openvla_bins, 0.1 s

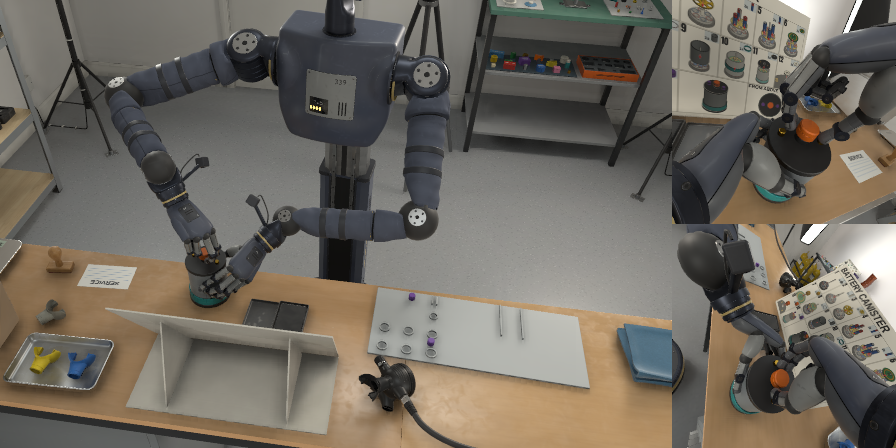R -306 65 1383, -3 75 66, 73 47 -50, 32, tips 15 23 124, 23 70 125, 6 70 125, -10 40 66, -22 39 59. L -300 116 1426, -85 33 41, 10 -66 74, 87, tips 15 4 125, 22 -101 126, 5 -95 126, -12 -95 121, -28 -96 107. Base. Camera 1112, 3 -75 -66

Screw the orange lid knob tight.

128 128 128 128 128 128 63 128 128 128 128 128 128 128 128 128 128 128 128 128 128 128 128 128 128 128 128 128 191 128 128 128 128 128 128 128 128 128 128 128 128 128 128 128 128 128 128
